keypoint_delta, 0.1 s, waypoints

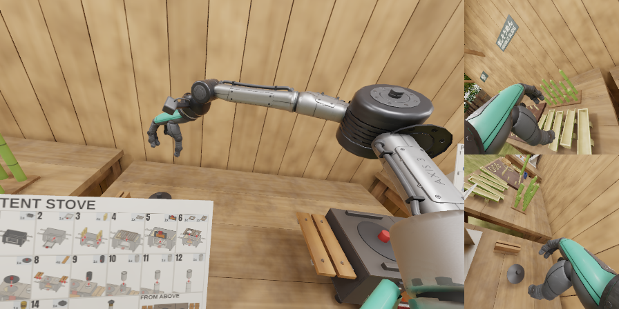R -166 257 447, -9 100 2, -91 -9 41, 67, tips 15 6 124, 24 87 125, 6 88 125, -10 40 66, -21 39 60. L -586 173 73, -23 88 41, 45 47 -76, 66, tips 15 -6 124, 24 -87 125, 6 -87 125, -10 -40 66, -22 -39 60. Base. Head -31 17. Camera 549, 7 49 87, 99 -13 0

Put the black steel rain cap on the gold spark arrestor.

R443642544522494488520509504t499500500m500500500r500500500l500500499 L500499500501503496497498503t500501500i500500501m501500500r500500500l500500500 B500500500 E504501
